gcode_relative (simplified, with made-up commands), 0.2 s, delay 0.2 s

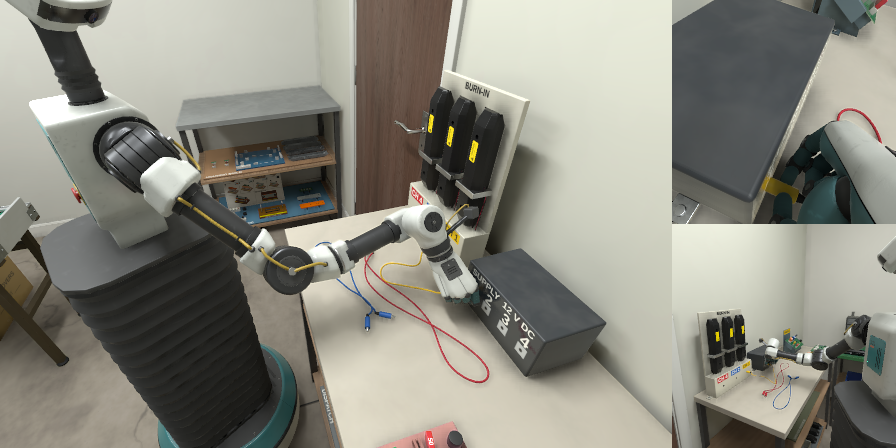R 469 -645 42, 42 -5 -90, -42 -89 -15, 1, tips 17 35 106, 18 57 109, 7 45 63, -10 43 56, -21 42 51. Base. Camera -114 -837 660, 54 60 -59, 72 -69 -3

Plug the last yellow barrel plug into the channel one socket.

G91 G1 X0.0 Y0.0 Z0.0 A0.0 B0.0 C0.0 S2.0
M100 (thumb) -0.3 -10.1 5.0
M100 (index) -2.0 12.0 6.0
